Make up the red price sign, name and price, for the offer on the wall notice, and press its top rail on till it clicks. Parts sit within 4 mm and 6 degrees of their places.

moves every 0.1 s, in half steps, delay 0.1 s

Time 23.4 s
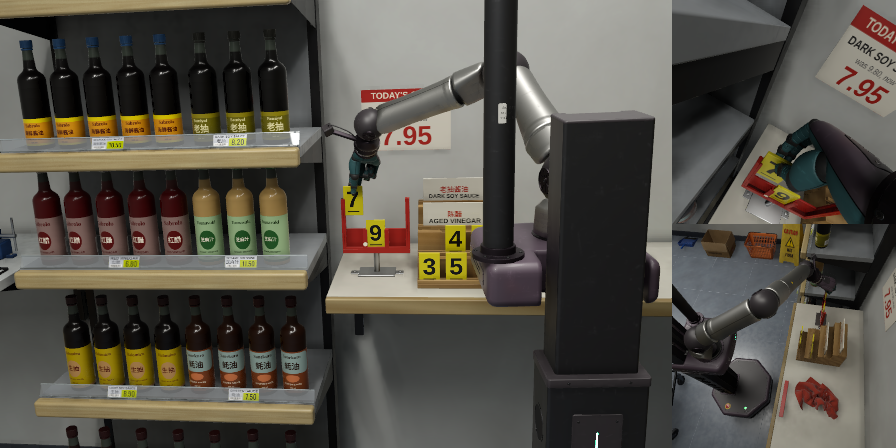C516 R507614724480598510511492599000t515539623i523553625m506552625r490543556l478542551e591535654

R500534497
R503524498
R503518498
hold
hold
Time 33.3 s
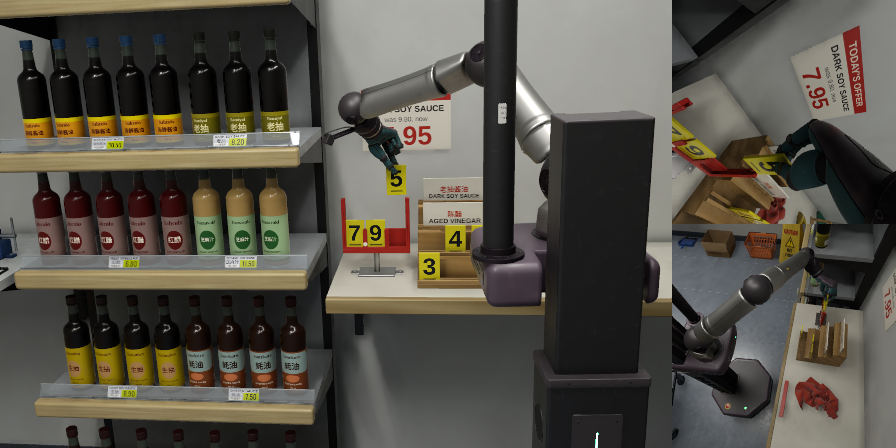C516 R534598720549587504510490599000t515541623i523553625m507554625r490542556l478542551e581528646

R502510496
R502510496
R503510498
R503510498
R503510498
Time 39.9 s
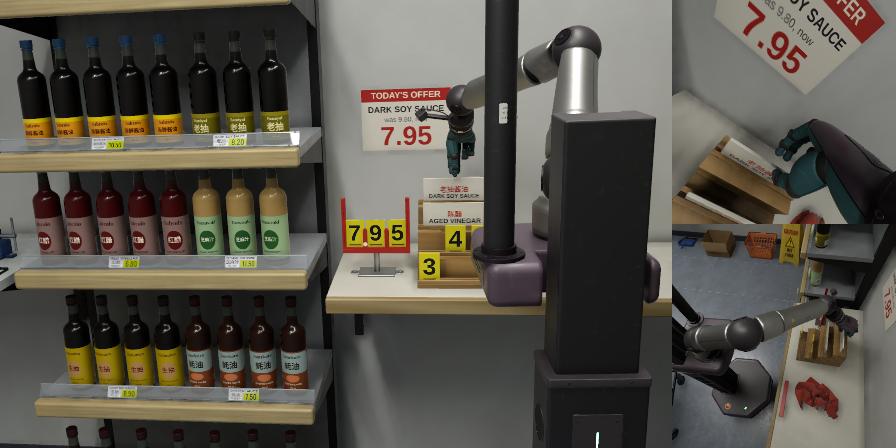C516 R576605741501600504513496599018t515530624i524563626m506564625r490540566l479539559e626524645

R503534498e504518512
R503526498e506516511
Re505512506
hold
R500500497
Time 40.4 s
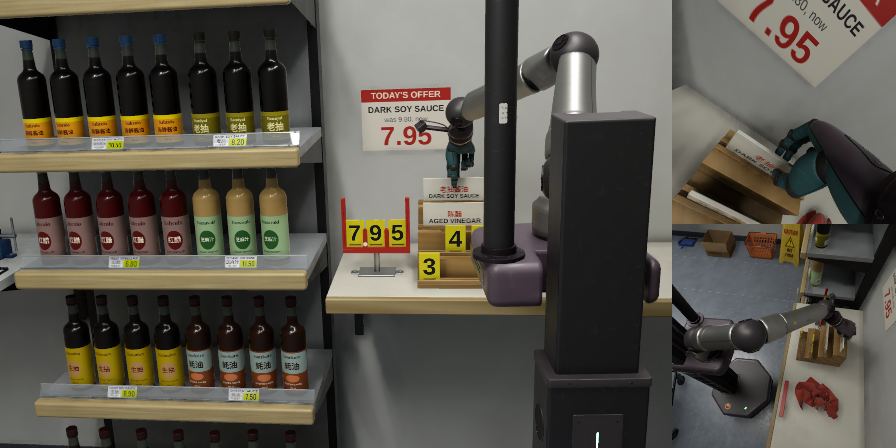C516 R576612741501600504513496599018t515530624i524563626m506564625r490540566l479539559e626526646

hold
hold
Rt500504501i500494500m500495500
hold
Rt500504500i500494500m500495500
Rt500506500i500494500m500495500
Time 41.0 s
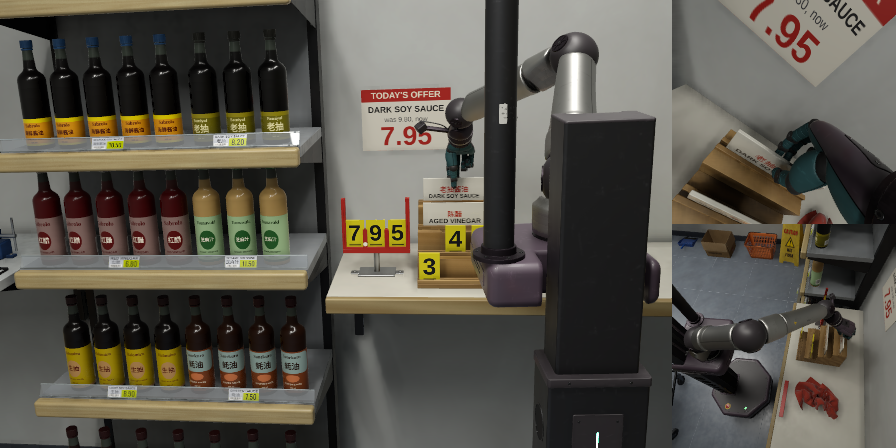C516 R576612741501600504513496599010t515534625i524558626m506559625r490540566l479539559e626526646

Rt500506500i500494500m500495500
Ri500494500m500495500
Rt500501500i499498500m500495500
Rt502520492i497489495m499492495r500500499l500501499
Rt505538479i494480489m498484489r500500497l501501498
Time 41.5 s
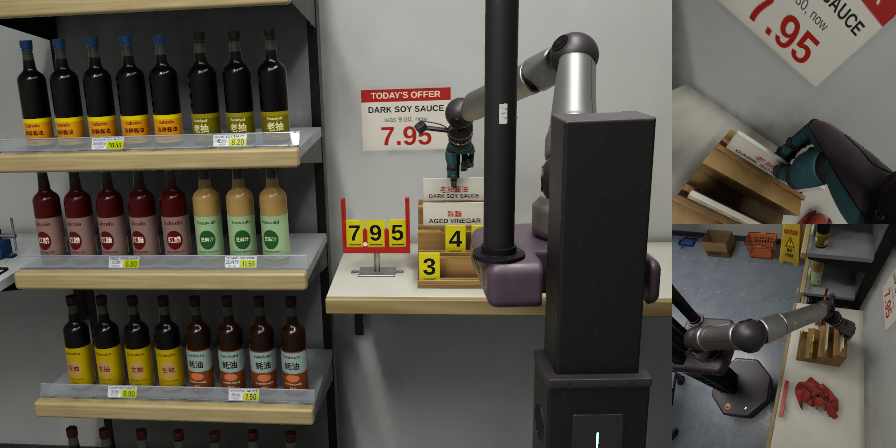C516 R576612741501600504513495599001t515536625i524552626m506553625r490540566l478539559e626526646

Rt508551464i493475485m498479484l501501497
R502488499t508549465m498480486r500500497
R500470497t508549466i492473485m497478486r500500497l500500498
R496452495t508547467r500500497l500500498
R484446489i492472484r500500497l500500498
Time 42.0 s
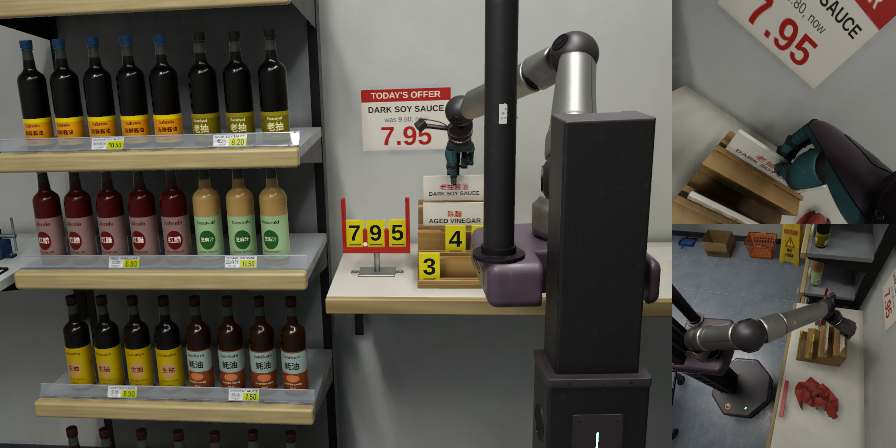C516 R576608740501600504513495599000t515540624i524553626m506553625r490540561l479540555e626525645

R461448485
R431452475501500502500m498477485r500501497l500501498
R405462467503500500500e453486501
R389470459e442488504
R380478455504500499500r500501498l500501498e435494507
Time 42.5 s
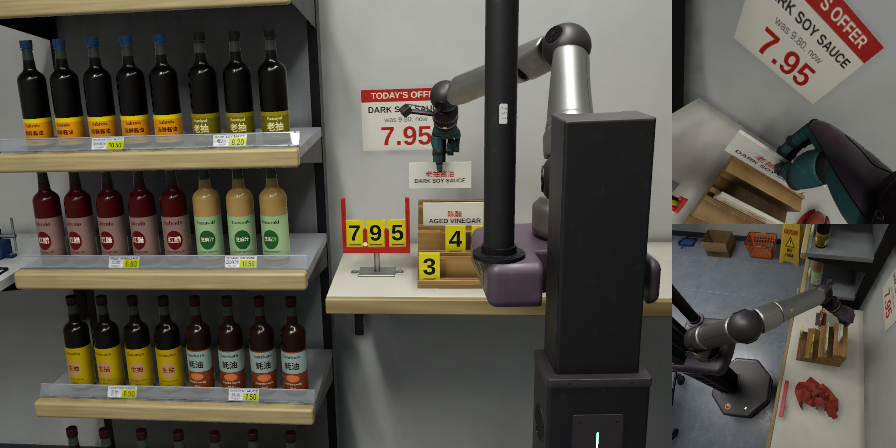C516 R561599735501600506513494599000t515540624i524553626m506553625r490541558l478541553e619521644

R378484455e430500508
R378488455504500499500e426506509
R378492455r500501499
R383496458503500500500
R394502463503500500500
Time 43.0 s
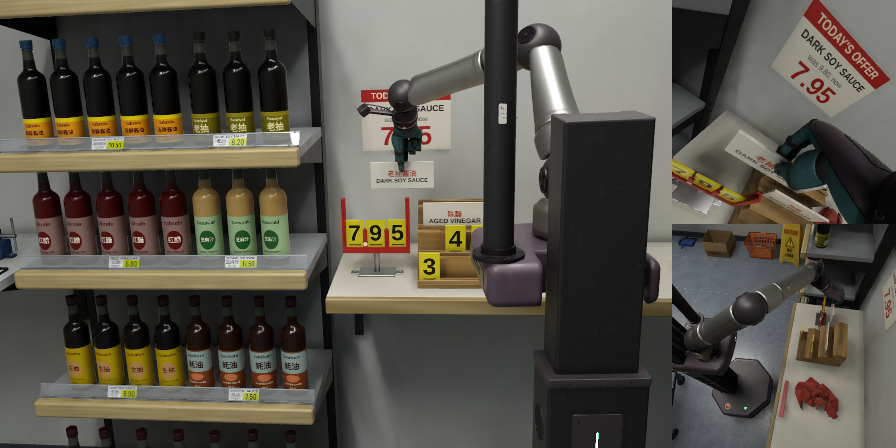C516 R534597726501600508513492599000t515540624i524553626m506553625r490542556l478542551e603521645

R416504469
R442510476
R468508484
R486508491
R495502496
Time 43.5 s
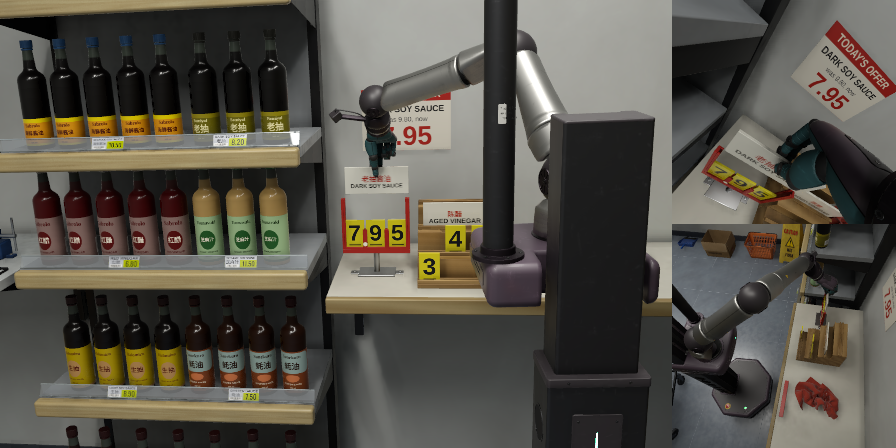C516 R522599722501600509513491599000t515540624i524553626m506553625r490542556l478542551e594523646

hold
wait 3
R500498497
R498502497
R498504497e497512510
R499508498
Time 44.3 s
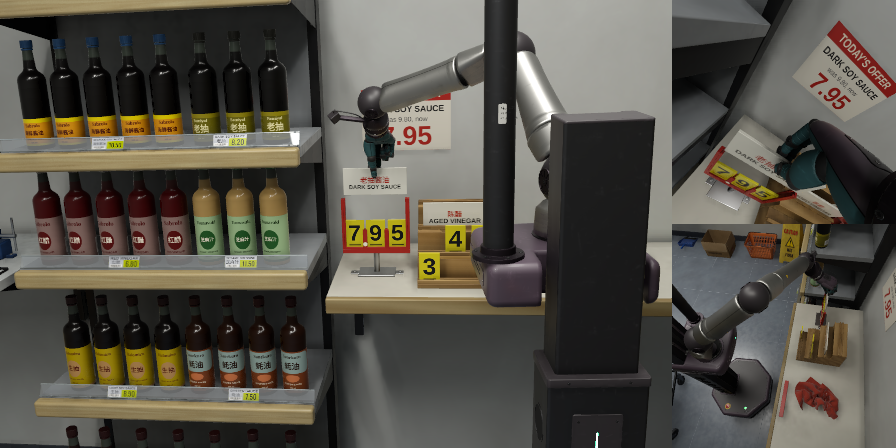C516 R521599722501600509513491599000t515540624i524553626m506553625r490542556l478542551e593524646

R502508499
R503508498
R502508496
R502508496
R502510496t508547468i492471483m498477486r499501500
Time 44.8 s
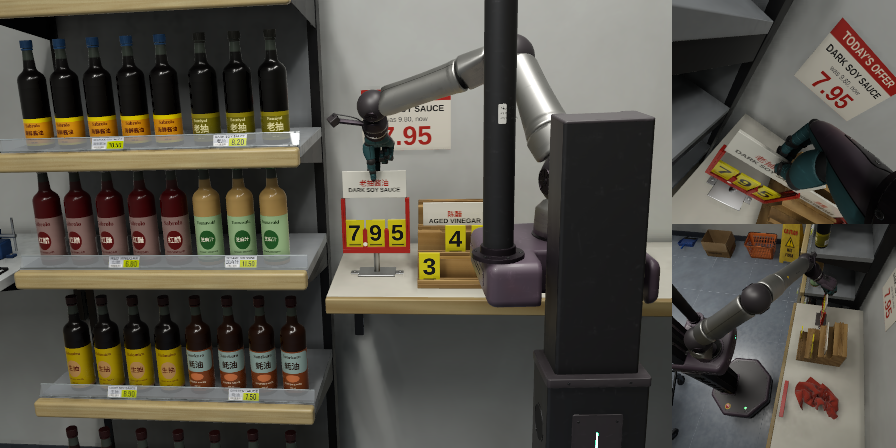C516 R521602722501600509513491599000t515540624i524553626m506553625r490542556l478542551e593525647

R503508498
R502506499
hold
hold
hold
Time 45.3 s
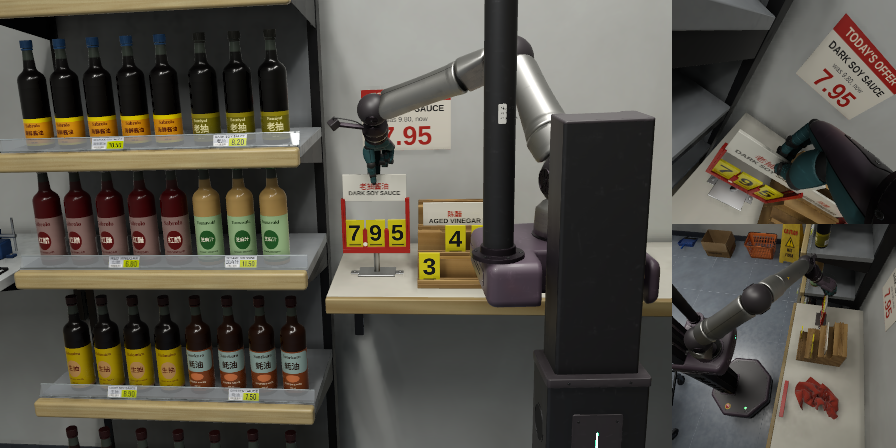C516 R521604722501600509513491599000t515540624i524553626m506553625r490543556l478542551e593526648

R502512496499500498500
R503528498
R503548498
R502558499
R502554496
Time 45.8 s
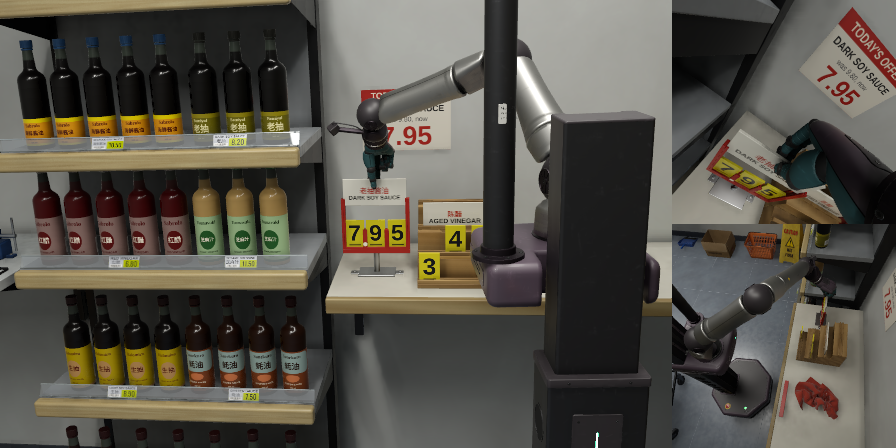C516 R521609722502600508513492599000t515540624i524553626m506553625r490543556l478542551e591529649

R502542496
R502524496
hold
hold
hold
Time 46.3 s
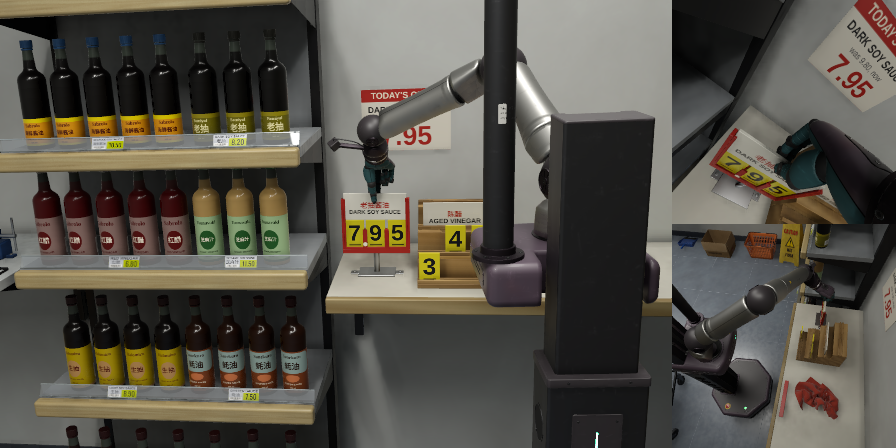C516 R521616722502600508513492599000t515540624i524553626m506553625r490543556l478542551e590531650

R503496498t506538479i494477488m498482490
Rt501514495i498492497m499494497
R503494498t500499500i500501500m500501500
R502490499t500497500i500503500m500503500
R502474499t500496500i500505500m500505500e504496499
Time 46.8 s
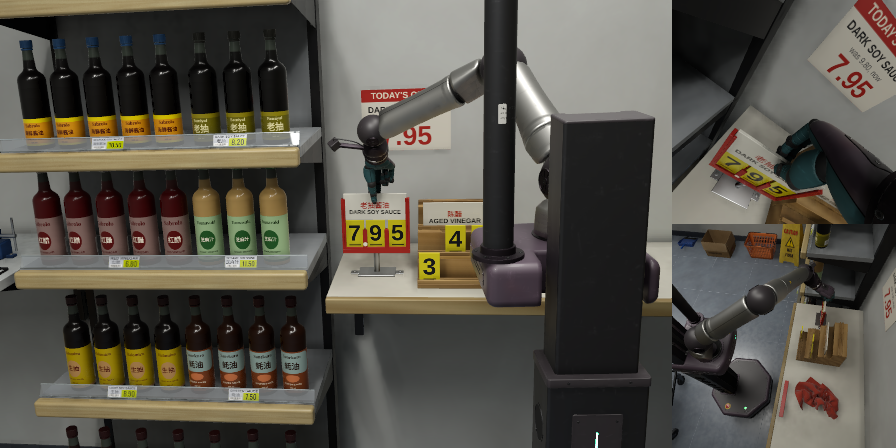C516 R521616722502600508513492599001t515538624i524554626m506554625r490543556l478542551e590530650

R503456498t500484500i500516499m500517500r500498503l501498502e509490496
R509440496i500516499m500514500r500499503l501497503e514478489
R520434490t500490500i500511499r500498507l500499504e521470484
R541444481t500498500r500500504l500499503e536460478
R563460470r500500503e551454471
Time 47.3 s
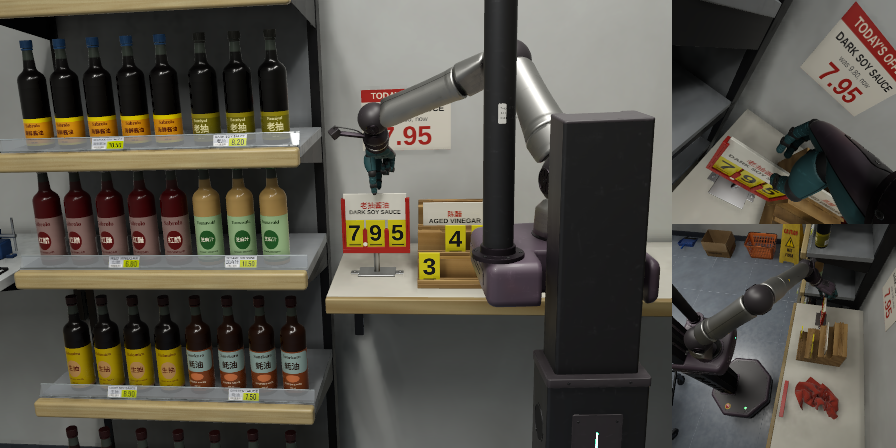C516 R522607722502600508513492599032t515523624i524570625m506570625r490541560l478539554e593527648

R591482461r500500502l501500502e566448465
R609498452r500500502l501500502e576446457
R620514446r500500502e576448452
R624524446r500500502l500500502e572452450
R624530446e566458448
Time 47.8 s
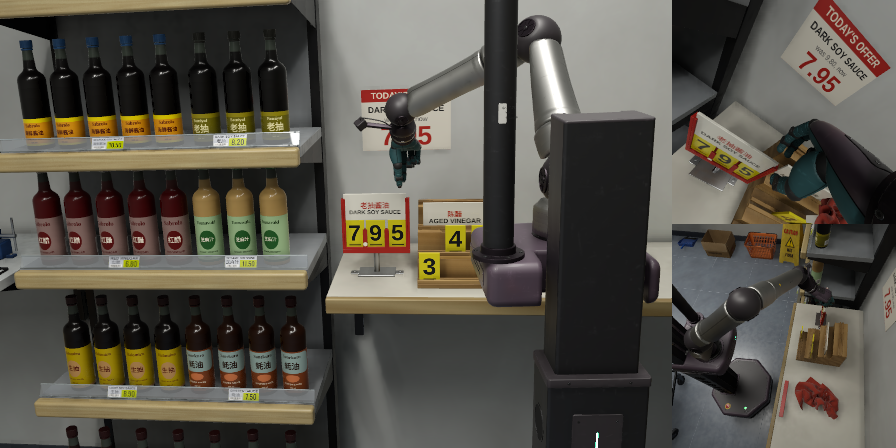C516 R543604713502600509513491599032t515524625i524570625m506570625r490541564l479539557e610513638

R624534446497500500500r500499501l500500502e560462447
R622538445r500499501e554466446
R622540445e548470448
R622542445498500501500e545474450
R620544446
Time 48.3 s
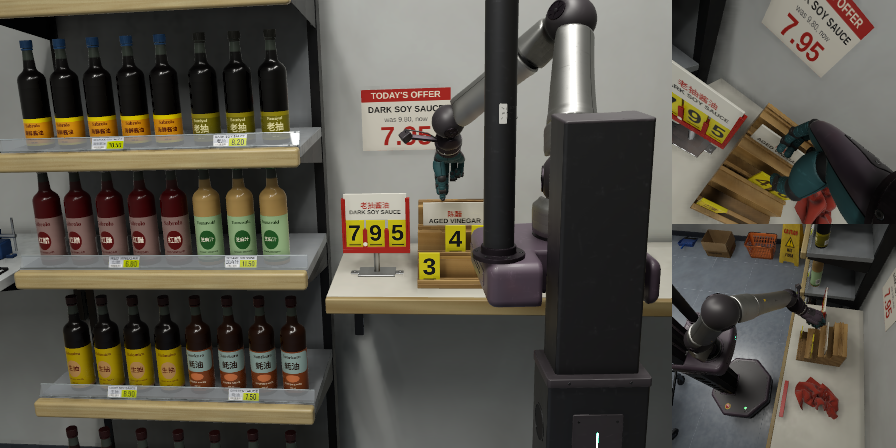C516 R566611703502600508513492599032t515524625i524570625m506570625r490540566l478539560e620507629

R620546446
R620548446
R618548448497500500500
R618550448
R617550449
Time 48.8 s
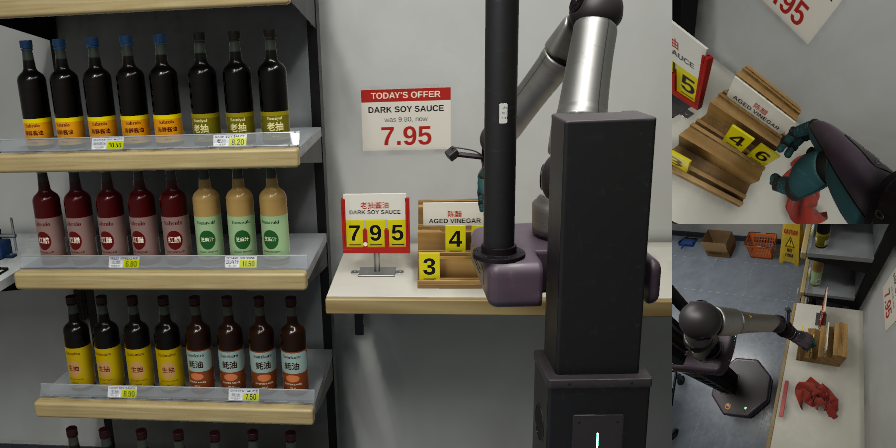C516 R594622691501600507512493599032t515524625i524570625m506570625r490540566l478539560e631504619

R616552447498500501500
R616554447
R616556447
R614558448
R612558450500498500500e630570443
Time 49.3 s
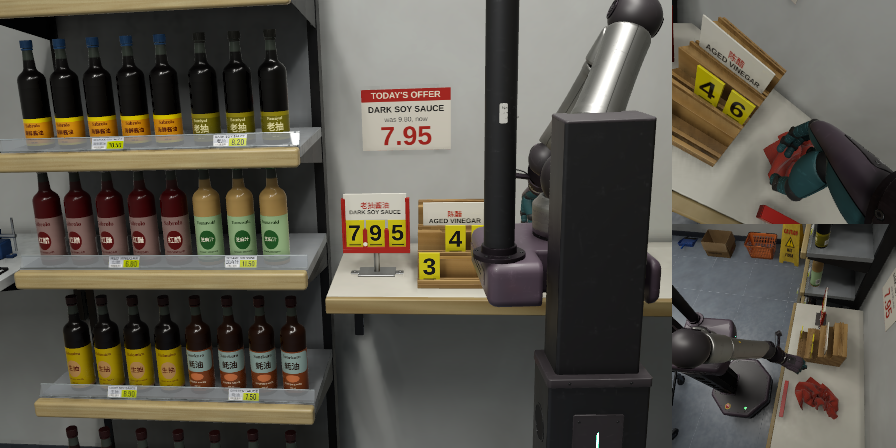C516 R619634681501600506512494599032t515524625i524570625m506570625r490540566l478539560e652511613

R610560449e640588423
R608562450e640604406
R600564456500500500500e622610402
R585564463e598608408
R558558474e574598429
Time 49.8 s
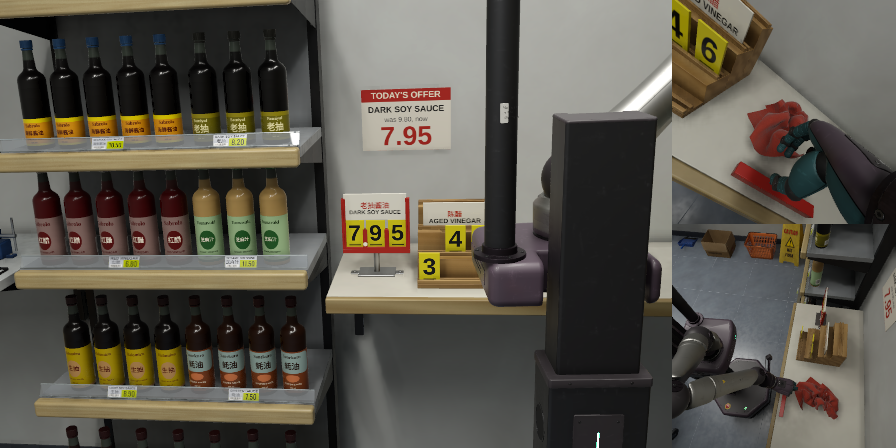C516 R642648671500600505512495599032t515524625i524570625m506570625r490540566l478539560e680532595

R532546483e551582451
R512528493e531554474
R503514498
hold
hold
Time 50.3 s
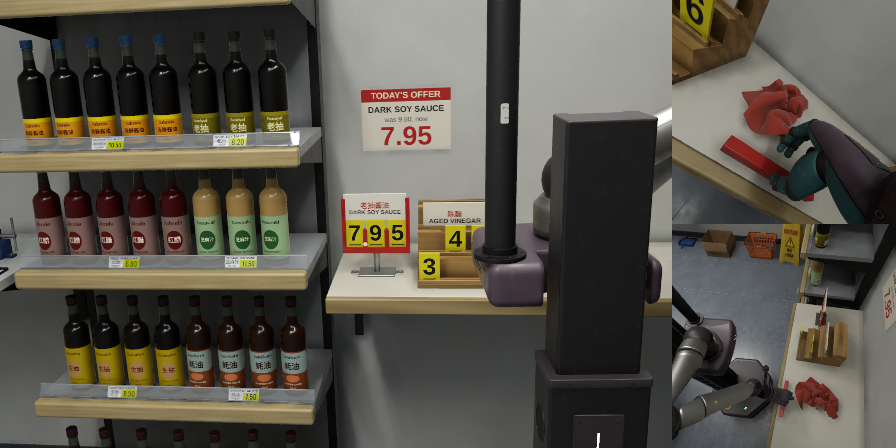C516 R648655668500600505512495599032t515524625i524570625m506570625r490540566l478539560e687543589

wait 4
R497498500
hold
hold
R502504499
R505510496e510520490
R506516495500502500500e515534483
R506522495e518544481
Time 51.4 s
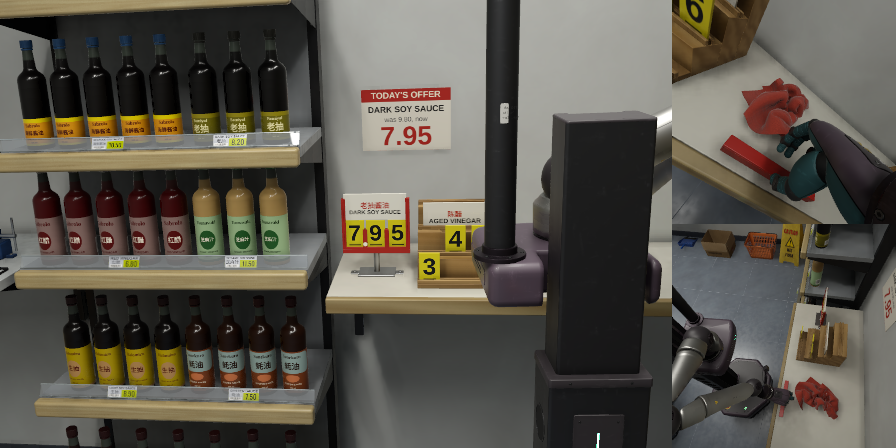C516 R649657668501600505512495599032t515524625i524570625m506570625r490540566l478539560e688546588

R505528496e520556480
R502534499e521568481
R499534498e521566479
R499528498e515554483
Re509534488
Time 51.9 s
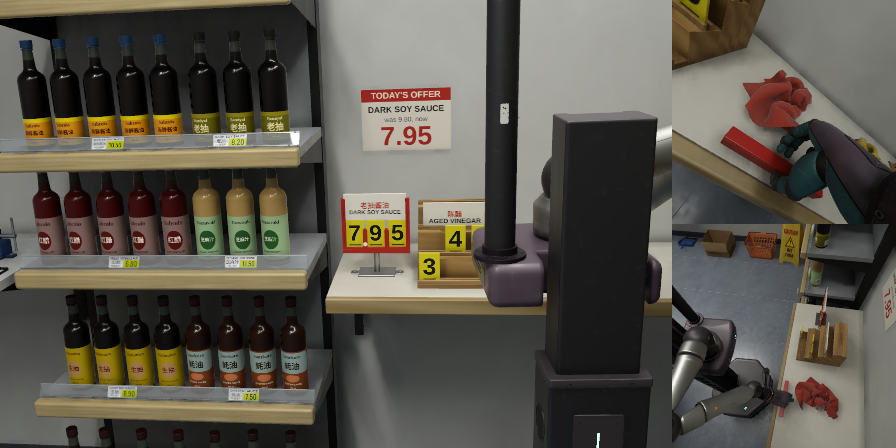C516 R649662668500600505513495599032t515524625i524570625m506570625r490540566l478539560e691556584

hold
hold
hold
Rt500506500i500496500m500495500
hold
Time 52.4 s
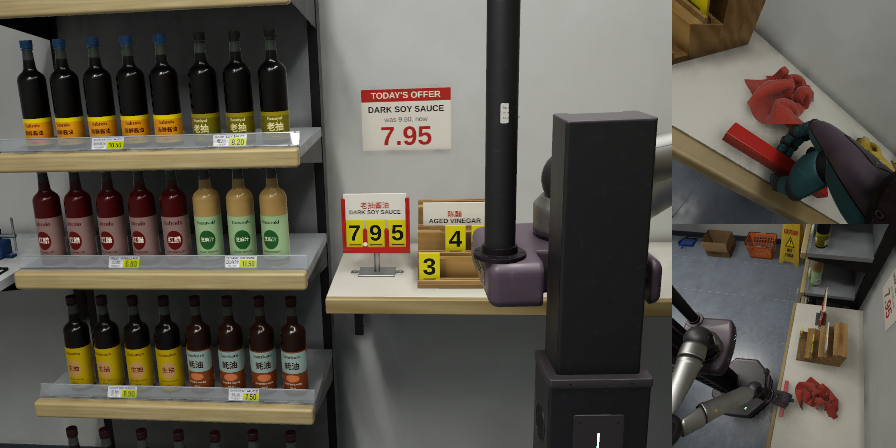C516 R650664668500600505513495599031t515524625i524570625m506570625r490540566l478539560e692560583

Ri500496500m500495500
Rt500505500i500496500m500495500
Rt500504500i500496500m500495500
Rt500500499i500496500m500499500
Rt500499499i500495500
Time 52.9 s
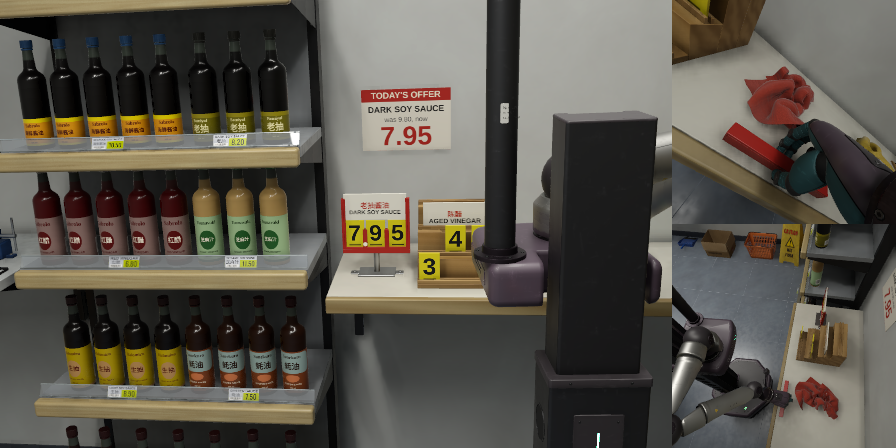C516 R650664668500600505513495599019t515530625i524564625m507564626r490540566l478539560e692560583

Rt501509497i499498499m500496498r500500499l501500499
Rt501518495i499496498m499492497r500500497l501500497
Rt502524493i498493497m499490496
R499496498t502521493i499491497r500500497
R499482498t501519494m500489496r500500497l501501497e498490491
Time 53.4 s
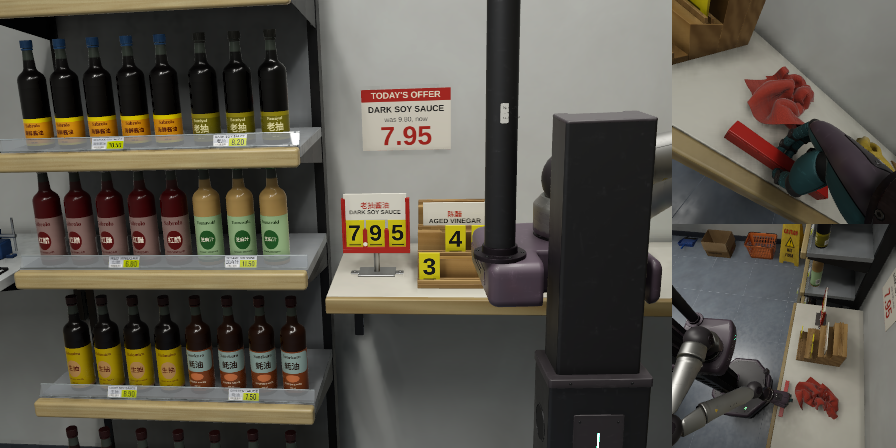C516 R650664668500600505513495599016t515532624i523564625m506563625r490540563l479539557e692560583

R496464501e496482485
R482448503r500500497e492468493
R464440509r500501497l500500498e490458513
R438436517
R417434526r500501497l500500498
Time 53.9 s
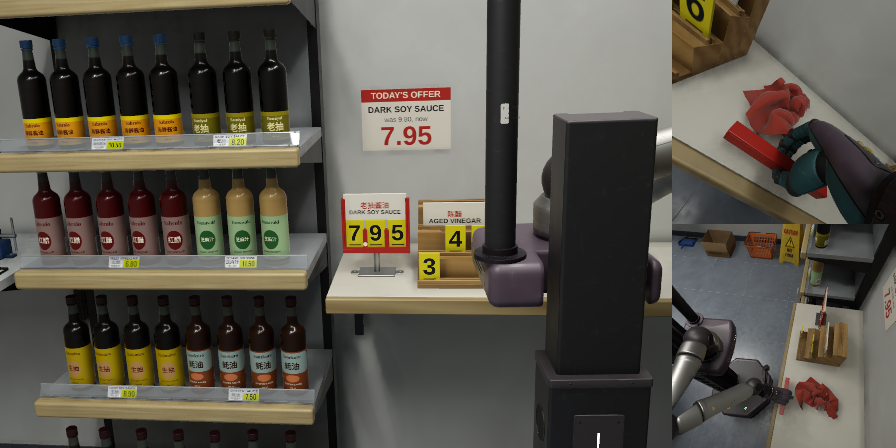C516 R645654670501600505513495599016t515532624i524563625m507563625r490541559l479540553e691553584

R399434532
R391436535
R385438537r500501499l500501499
R385442537e448454613
R383444538
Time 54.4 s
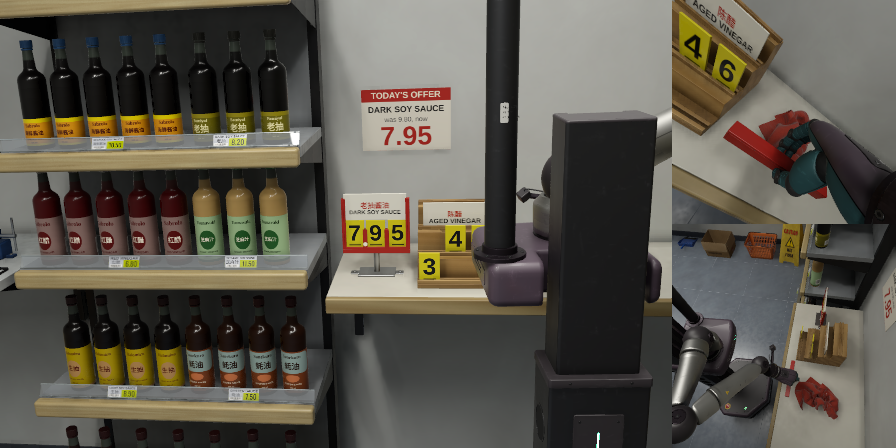C516 R622641677500600505513495599016t515532624i524563625m507563625r490542557l478541552e685546604

R383444538r499501499l500501499
R383444538
R383444538
R382446540
R383448541
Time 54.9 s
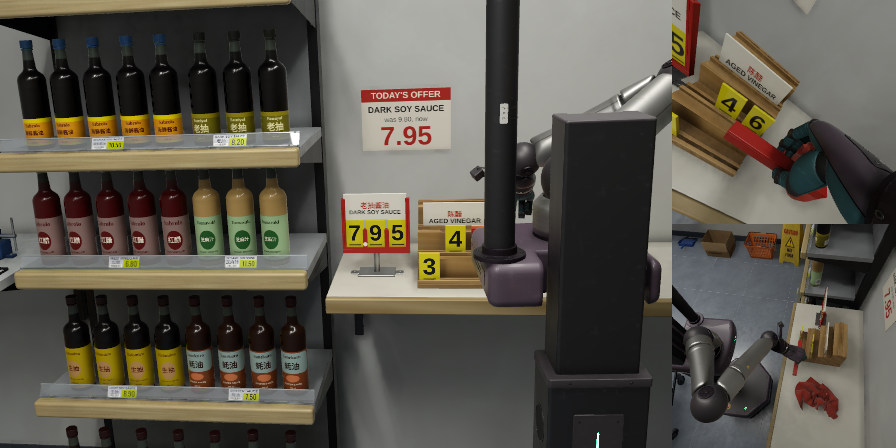C516 R600631685501600505513495599016t515532624i524563625m507563625r490542556l478542551e673540622

R383448541e417488583
R384450543e415492577
R383450544e412496572
R383452544e405498567
R383452544e406500561
